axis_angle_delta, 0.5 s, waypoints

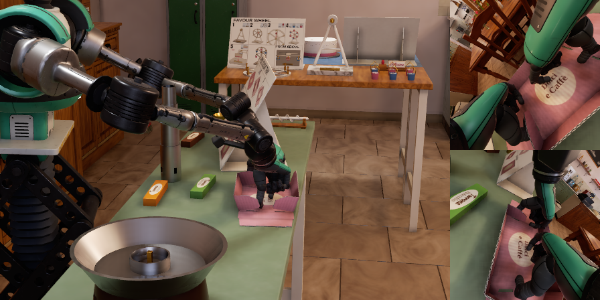R 551 -123 856, 1 0 -100, 46 89 0, 38, tips 15 11 113, 15 84 115, 6 44 74, -10 40 66, -21 39 60. L 565 0 858, -9 15 -98, -95 27 13, 16, tips 17 -25 106, 17 -69 107, 6 -44 74, -10 -40 66, -21 -39 60. Camera 351 -1726 1454, 6 96 -28, 100 -6 0

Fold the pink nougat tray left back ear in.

right position: -0.1 0.0 -1.8; rotation: -0.28 0.95 -0.10 1.1; gripper: 2.3; thumb: -0.1 0.7 0.1; index: -0.2 0.5 0.2; middle: 0.0 -0.1 0.1; ring: 0.0 -0.1 0.1; little: 0.0 0.0 0.0
left position: 4.5 2.9 3.4; rotation: 0.77 -0.61 0.18 5.2; gripper: 1.6; thumb: 0.0 0.0 0.0; index: -0.1 0.0 0.0; middle: 0.0 0.0 0.1; ring: 0.0 0.0 0.0; little: 0.0 0.0 0.0
